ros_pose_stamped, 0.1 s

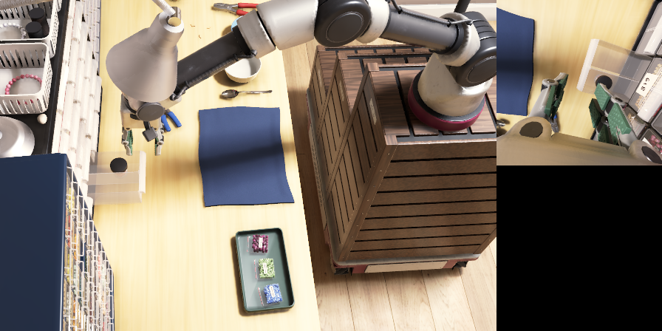R 369 -818 131, 1 -6 -100, -1 -100 6, 50. Camera 1145 -685 1250, -53 7 -84, 7 100 4
pose: {position: {x: 0.3693, y: -0.8179, z: 0.1308}, orientation: {x: 1.000, y: -0.004, z: 0.005, w: 0.031}}
gripper: {position: 0.0500}

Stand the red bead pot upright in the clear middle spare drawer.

finished: true
